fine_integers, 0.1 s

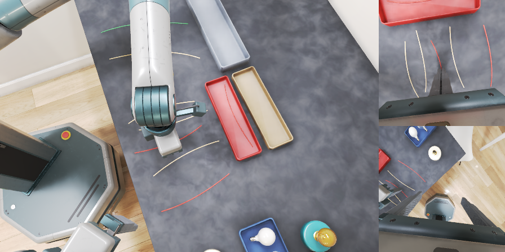R 600 50 223, 0 0 -100, 0 -100 0, 128. L 533 319 12, 0 0 -100, 78 -63 0, 1. Camera 703 190 743, -19 26 -95, 86 50 -4
60019,5014,22261,31399,11,-40,12800,53317,31875,1242,-28358,-13514,-6,142

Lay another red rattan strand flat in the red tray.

60004,5016,22270,31409,11,-23,12800,53532,32177,3810,-28183,-13886,18,37
